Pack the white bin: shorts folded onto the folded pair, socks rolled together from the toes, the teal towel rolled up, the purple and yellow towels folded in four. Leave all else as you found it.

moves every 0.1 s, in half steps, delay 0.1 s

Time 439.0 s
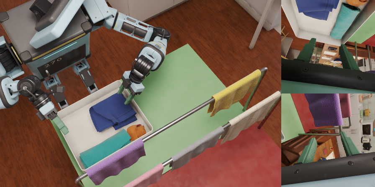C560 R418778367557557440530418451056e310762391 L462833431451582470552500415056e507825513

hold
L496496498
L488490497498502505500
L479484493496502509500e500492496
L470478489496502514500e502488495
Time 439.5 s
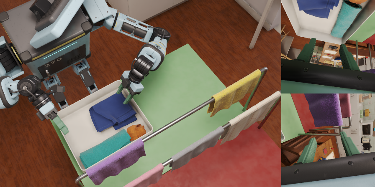C560 R418778367557557440530418451056e311762391 L460831431448580469551501414056e507825512

L463468485494504519500e501488492
L456460485492504523500e500488489
L450448484490504526500e500484489
L444440484491504531500e501484487
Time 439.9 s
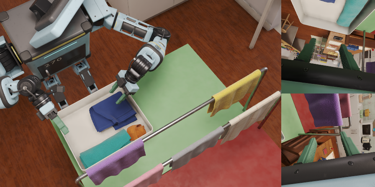C560 R418778367557557440530418451056e310761391 L451823428437570467549504413056e507822510

L442430483491502535500e500482485
L439422484492502538500e500480485
L439412484495500541500e501474483
L441404485497500545500e501472483
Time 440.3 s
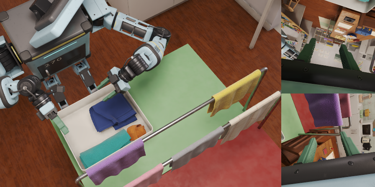C560 R418778367557556440530418451056e310761391 L438807424420548465545511412056e507818507

L446398484498498548500e499472482
L454392481499496550500e500470485
L462388478503494552500e500468485
L469388475509490554500e497466481
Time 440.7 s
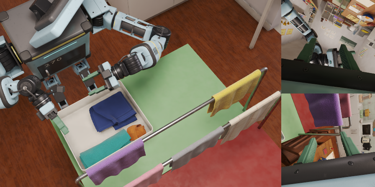C560 R418778367557557440530418451056e310761391 L427784420409516463540527413056e507811503

L478390470512488556500e497464483
L488394464517486556500e497462483
L499402458520482553500e496460485
L510414449525480551500e495460487
